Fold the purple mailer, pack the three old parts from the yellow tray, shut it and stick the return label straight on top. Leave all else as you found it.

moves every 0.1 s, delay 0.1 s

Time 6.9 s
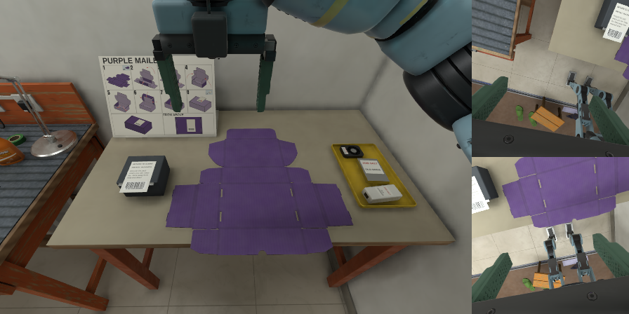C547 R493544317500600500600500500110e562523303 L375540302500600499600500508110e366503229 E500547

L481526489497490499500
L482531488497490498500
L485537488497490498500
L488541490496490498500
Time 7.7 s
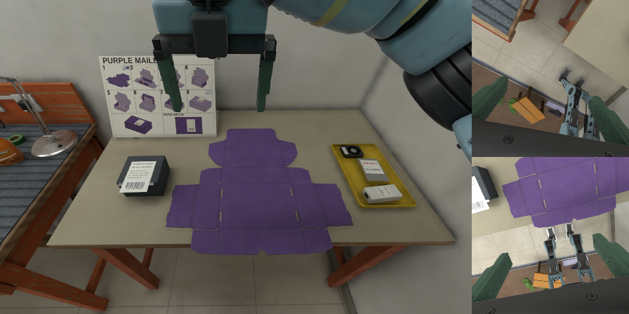C547 R493544317500600501600500500110e562523303 L365573294507599489593497537110e356528224 E500547

L521545510498505496500e497544518
L530539520502514493500e501544523
L538535527503512490500e505543530
L544529534503505490500e509538534
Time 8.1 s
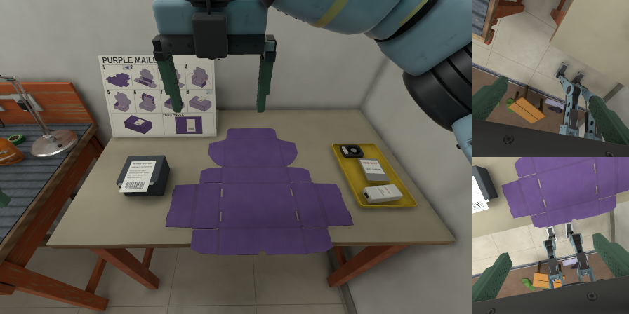C547 R494544317500600500600500500110e562523303 L376591300514598487596490527110e354547231 E500547

L551529535501501491500e513534539
L556522537501501493500e517528543
L560516536501502494500e520521545
L562510534501504496500e523514545
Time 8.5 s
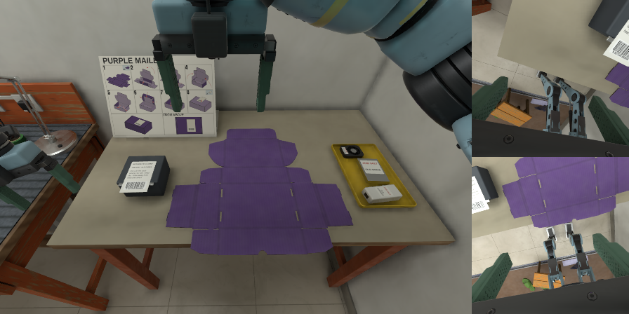C547 R493544317500600500600500500110e562523303 L401603318526596487595477523110e362564253 E500547

L562505532502504498500e525507545
L562501529503505500500e527502544
L560498525503505502500e529497542
L556494522503505503500e529491539
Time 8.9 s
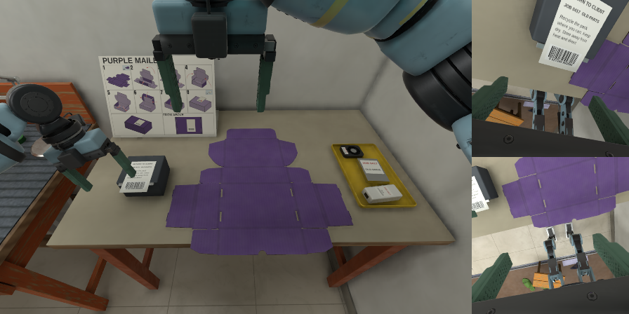C547 R493544317500600500600500500110e562523303 L425604329526596488596476517110e371566268 E500547

L552493518504505504500e529488535
L547493515504505505500e528487531
L541491513505505505500e526484527
L536492510505504505500e524484523
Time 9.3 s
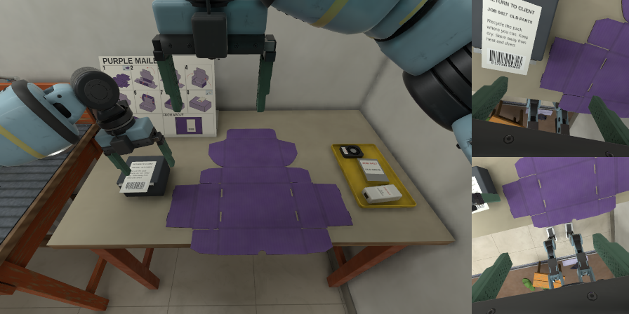C547 R493544317500600500600500500110e562523303 L446601337518598492598482508110e384561284 E500547

L531491508504503505500e522484519
L526493507504503505500e520485515
L521494506504503504500e517487512
L516495504503502503500e513489508
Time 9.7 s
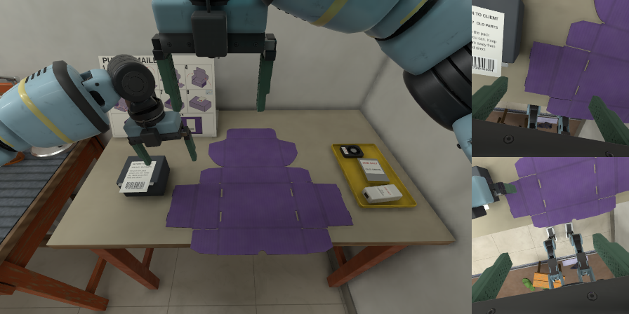C547 R493544317500600501600500500110e562523303 L459598341510599497599490502110e394554293 E500547

L510497502502501502500e509493506
L506497502502501501500e505495503
L502500500501500501500
L501499500
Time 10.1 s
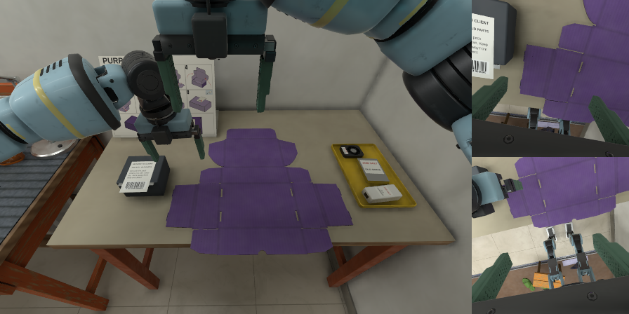C547 R493544317500600500600500500110e562523303 L463597342507600500600493500110e398551296 E500547

hold
hold
R512518505500500503486e522503501 L507503505500500500496
R524536511500500505473e545505499 L513507509500500500493
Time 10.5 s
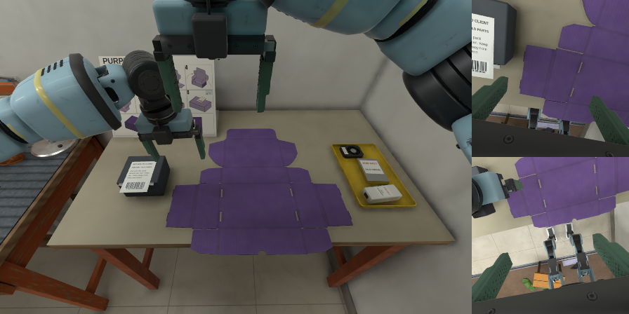C547 R494545317499600501600501500109e562523303 L463597342507600500600493501110e399551296 E500547

R531544514500500506500e552506496 L517509511
R530543513500500507480e548514495 L517507511500500500496
R529544512499500507500 L514510509
R528543513500500506486 L513510510500500500496
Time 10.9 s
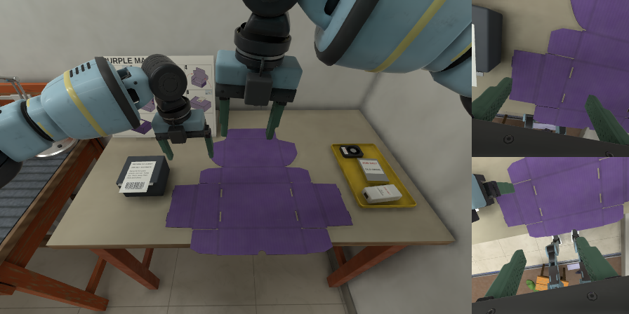C547 R506564323490599500599510500068e581527302 L470600346507600500600493501099e405552299 E500547

R529543513500500506500 L513512510
R529543513500500507486 L512514510500500500496
R529543513500500507500 L510515509
R528543512500500506486e530526485 L508516509500500499496
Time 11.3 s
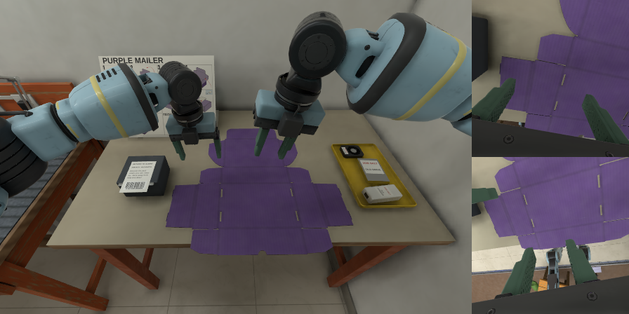C547 R519582328480598500598520501041e597541298 L475606351507600499600493501091e412554301 E500547

R527544513500500506500e527524484 L506517508
R526545513500500506486 L505518508501500500497
R522546514500501506500 L504519507
R516548514500501506486 L501520506500500500496
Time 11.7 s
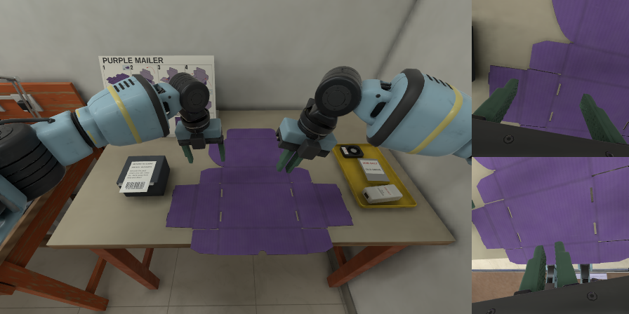C547 R530601334471596500596529501014e609553292 L478613354507600500600493501084e417558302 E500547

R508550515500500506500 L500520506
R503548514500500506500 L500518505
R501530508e498513498 L500511503
hold
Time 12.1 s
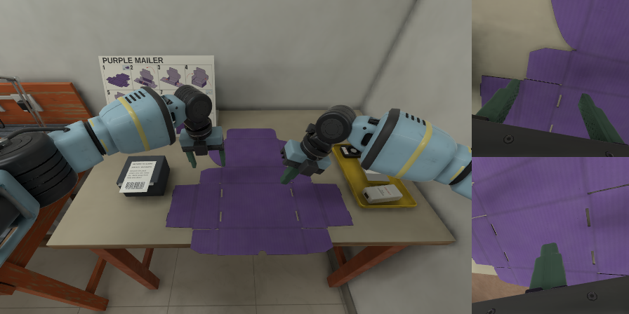C547 R534622339463593499593537500000e611564288 L478621357507600500600493501080e420562302 E500547

hold
R500500500
R500503501 L500503501
R499514502 L499515502e503503499
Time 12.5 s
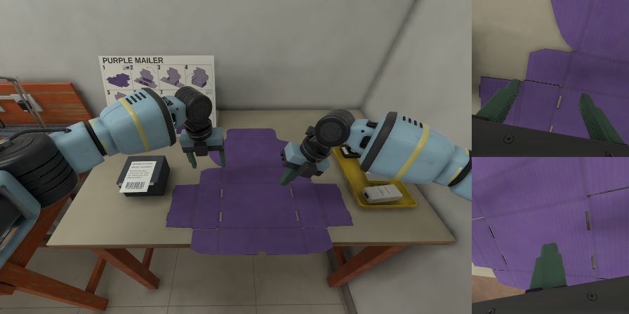C547 R534623340463593500593537500000e611565288 L478622357507600500600493501080e421562302 E500547

R498527503500499501500 L498528503
R497534503 L497535504
R498533503 L497534503
R498521502 L497521502
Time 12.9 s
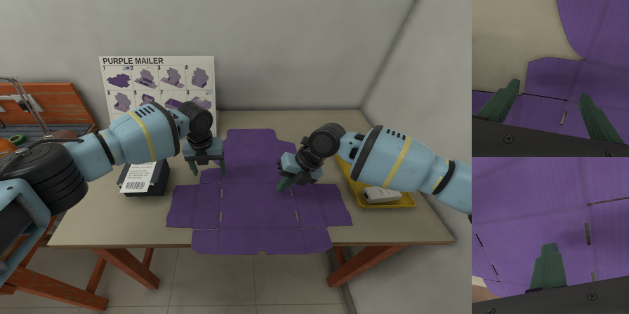C547 R533634341462593499593538501000e608570288 L477634358507600499600493501080e423567301 E500547

R500511500 L499510501
R500506500 L500504500
R500506500 L501504499
R500506500 L500503500
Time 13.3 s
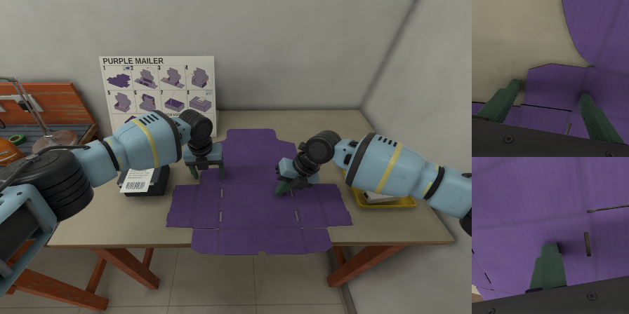C547 R532639342462592500592538501000e607573288 L477638359507600500600493501080e424570301 E500547

hold
hold
R500508500 L504502500
R500510500 L508501500
R500510500 L510501500
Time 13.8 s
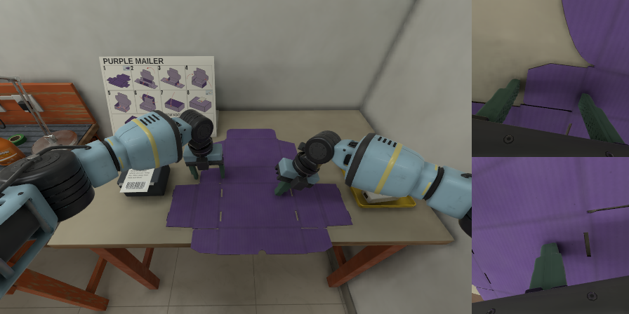C547 R532639342462592500592538501000e607573288 L477639359506600500600494501080e425570301 E500547

L507500500
L505498501
L504494501500501499497
L505490501
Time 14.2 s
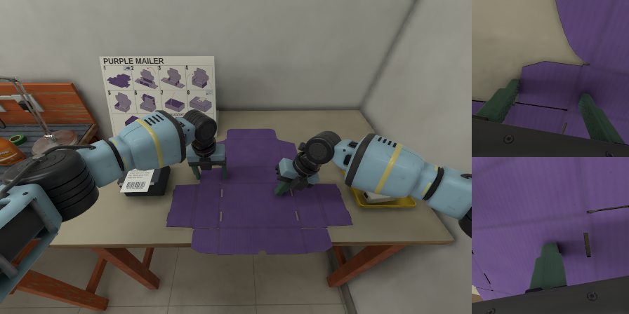C547 R533639342462592500592538501000e607573288 L479638359506600500600494501081e427570301 E500547

L506487501500500499492
L506485501
L509483500500501498490
L511482500501501498500
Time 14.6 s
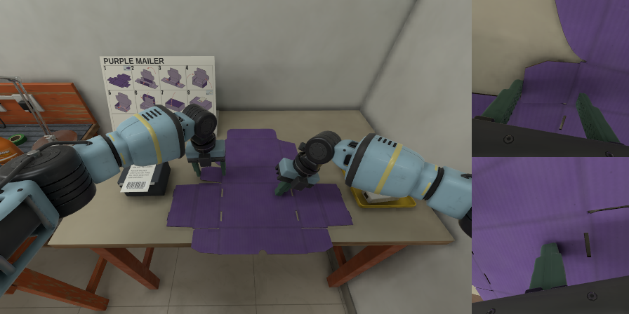C547 R533639342462592500592538501000e607573288 L479634359505600500600495501073e426568302 E500547

L515483500503501498489e498490503
L516485500504500498500
L520489500504500498489
L521491500504500498500
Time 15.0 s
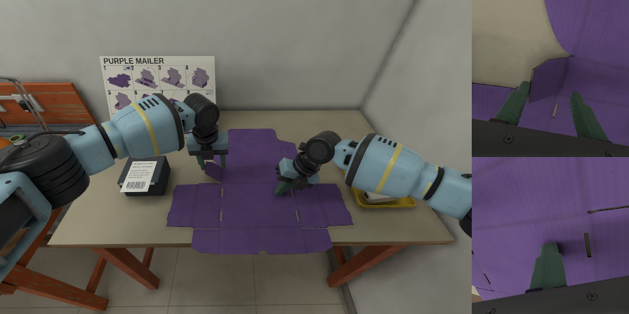C547 R533639342462592500592538501000e607573288 L482625359505600504600495501055e425563303 E500547

L523496500505500498490
L522500500505500498500
L522504500504500498500
L522508500504500498500
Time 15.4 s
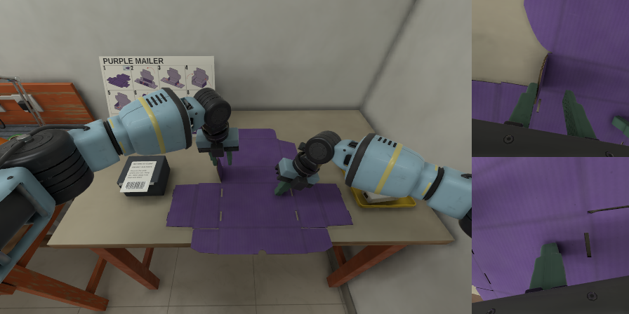C547 R532639342462592500592538501000e607573288 L490620359506599512600494500035e428561304 E500547

L523512500504500499500
L521516499504499500500
L519519499503499500500
L515521501e513506498
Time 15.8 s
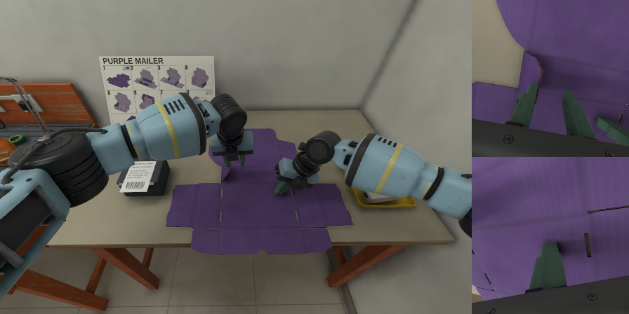C547 R532639342461592500592539501000e606573288 L499623359506598518600493500035e434563304 E500547

L512518502501500499500
L506518501
L501518501
L498515501
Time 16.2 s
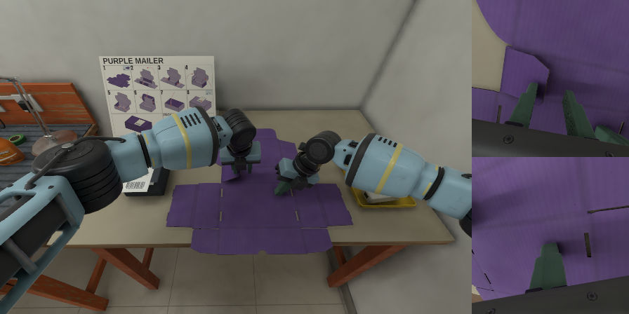C547 R532639342462592500592538501000e607573288 L504631359507598520600493500035e439566303 E500547

L498509499501500500500
L498491488504500501500
L500475475507500501495
L501476462508500501500
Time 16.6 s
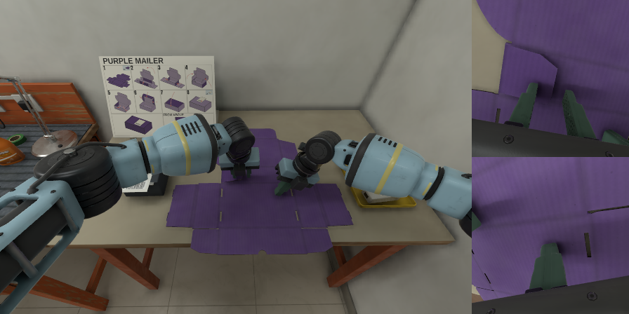C547 R532639342462592500592538501000e607573288 L504633356506597523600493500035e436568303 E500547

L503489454508499501491e481495500
L504498450508499501500e488499499
L504500450508500502491
L503501450507500502500
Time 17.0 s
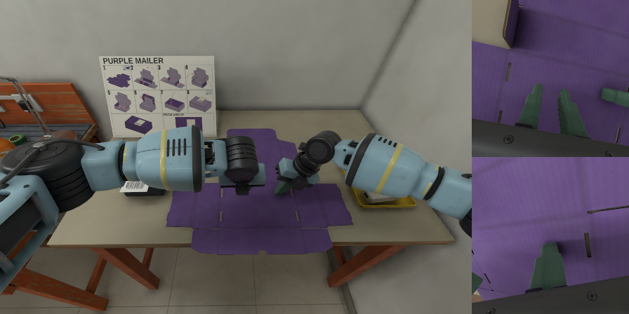C547 R532639342462592500592538501000e607573288 L505626338505593536600495500022e428565303 E500547

L504501449507499501494
L504501449508499501500e512508499
L504502450508500502495e519508499
L504503451508500502500e524512498
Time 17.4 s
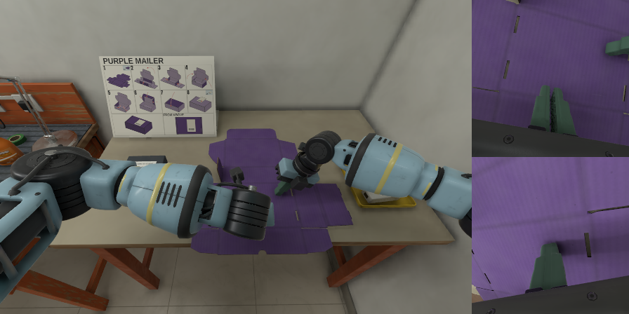C547 R532639342462592500592538501000e607573288 L506626315503588547600497500004e430569302 E500547

L504508452508499502500e529517495
L505520458508499501500e531523491
L506528466507500501500e529525488
L503521481504500501500
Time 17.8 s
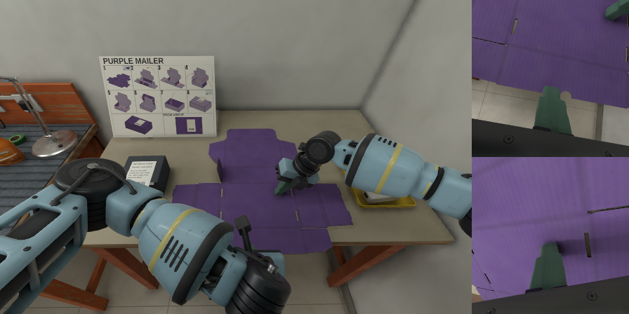C547 R532639342462592500592538501000e607573288 L508630295501581558600499500000e441576300 E500547

hold
L500502501500500500500
hold
hold
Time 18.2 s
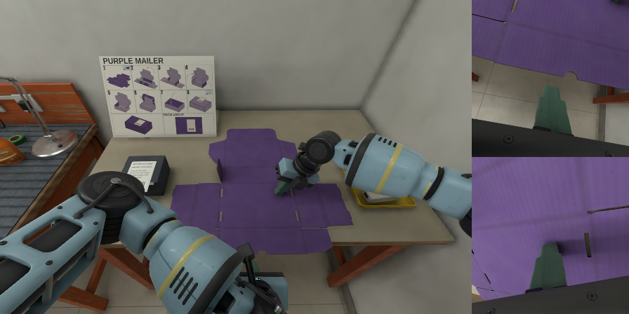C547 R532639342462592500592538501000e607573288 L509636290500579561600500500000e446580298 E500547

L500500501
hold
L500501502
hold
L500501502
hold
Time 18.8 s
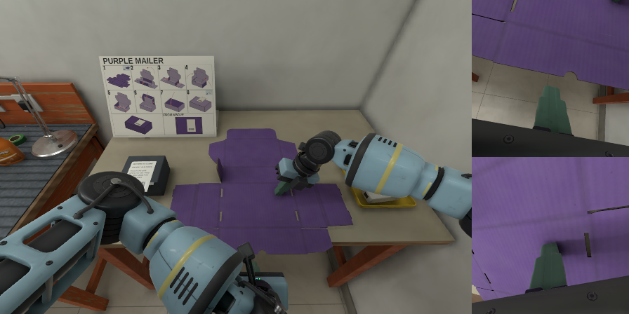C547 R532639342462592500592538501000e607573288 L509636290500579561600500500000e446580298 E500547

hold
L502519507
L504534513500499500500e501510495
L503529518
L502511519
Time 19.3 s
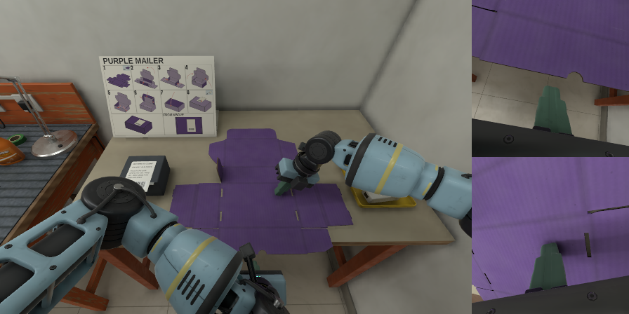C547 R532639342462592500592538501000e607573288 L510644293500579562600500501000e446583296 E500547

L500495513
L499484505
L499477503
L500474506e499484507
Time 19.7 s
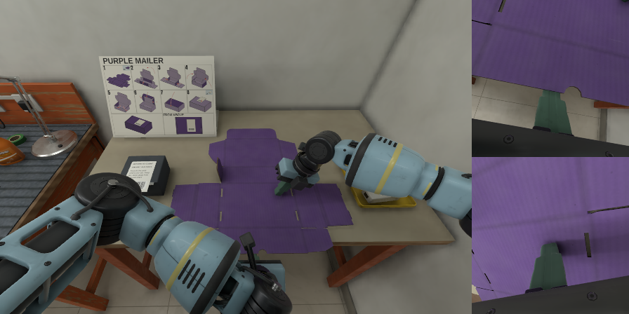C547 R532639342462592500592538501000e607573288 L510641297500579561600500501000e444581297 E500547

L500473512498500500500
L501474516496500500500
L501479521495500500500
L501483524494500500500
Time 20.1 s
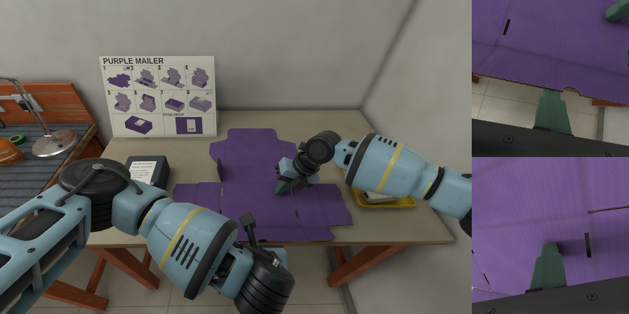C547 R532639342461592500592539501000e607573288 L510631301500582557600500501000e442575301 E500547

L501489527494500500500
L501495527494500500500e490489504
L500501527495499500500e492491503
L500504525496499500500
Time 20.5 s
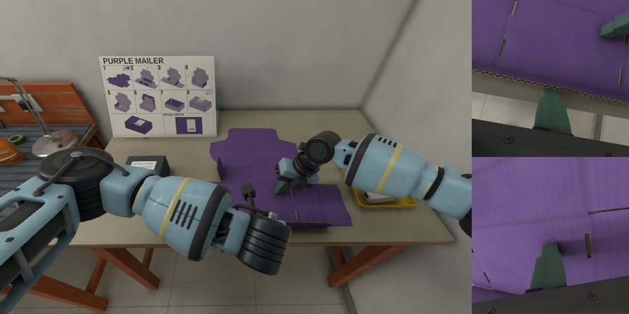C547 R532639342461592500592539501000e607573288 L510627311500587549600500501000e437570302 E500547

L500507522496500500500
L499509519496500500500
L499510516
L500509513499500500500
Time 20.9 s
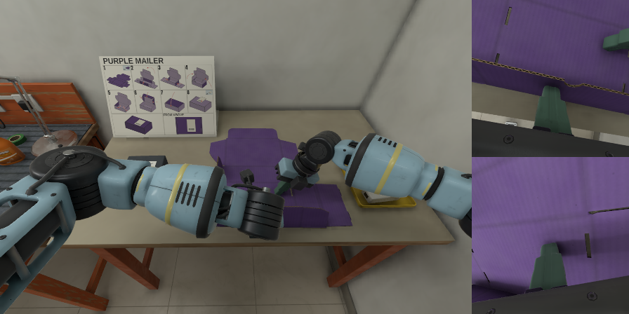C547 R532639342461592500592539501000e607573288 L510629319500590544600500501000e435569302 E500547

L500507508
L499504501
L494499483
L487495465498500500500e490501499
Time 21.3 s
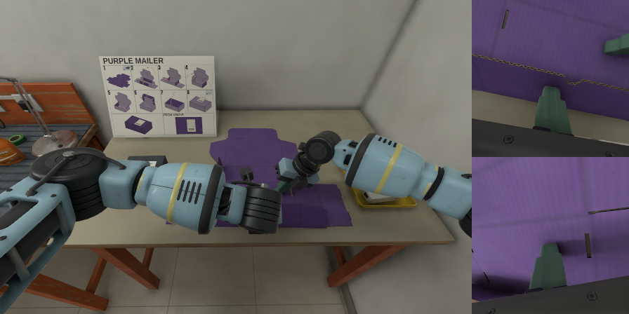C547 R532639342461592500592539501000e607573288 L510630320500590544600500501000e435569302 E500547

L475498461e481501498
L466502469498499500500e472502496
L459508478e463504493
L454511487498500500500e456502490
